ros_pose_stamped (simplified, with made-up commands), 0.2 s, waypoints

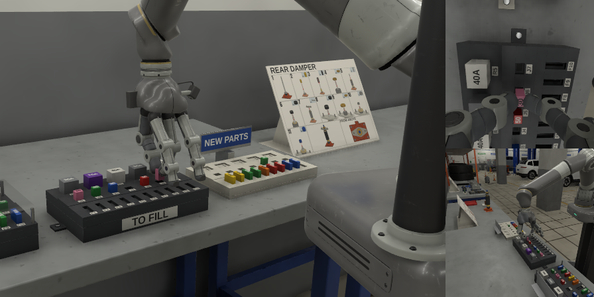R 568 266 945, -8 -2 -100, -95 -31 9, 4, tips 0 -14 174, 30 95 176, 0 14 177, -30 94 176. Camera -499 547 1317, 89 -35 -29, -35 -94 4
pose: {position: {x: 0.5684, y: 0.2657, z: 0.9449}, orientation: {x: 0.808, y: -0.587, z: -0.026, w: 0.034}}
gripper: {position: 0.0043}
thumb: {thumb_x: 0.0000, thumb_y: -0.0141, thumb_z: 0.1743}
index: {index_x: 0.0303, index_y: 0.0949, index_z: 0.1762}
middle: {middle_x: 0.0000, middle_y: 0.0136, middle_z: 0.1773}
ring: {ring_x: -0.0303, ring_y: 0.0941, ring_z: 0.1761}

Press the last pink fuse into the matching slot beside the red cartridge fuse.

pose: {position: {x: 0.5683, y: 0.2657, z: 0.9448}, orientation: {x: 0.809, y: -0.586, z: -0.026, w: 0.031}}
gripper: {position: 0.0000}
thumb: {thumb_x: 0.0000, thumb_y: 0.0179, thumb_z: 0.1563}
index: {index_x: 0.0303, index_y: 0.0946, index_z: 0.1763}
middle: {middle_x: 0.0000, middle_y: -0.0355, middle_z: 0.1423}
ring: {ring_x: -0.0303, ring_y: 0.0942, ring_z: 0.1761}
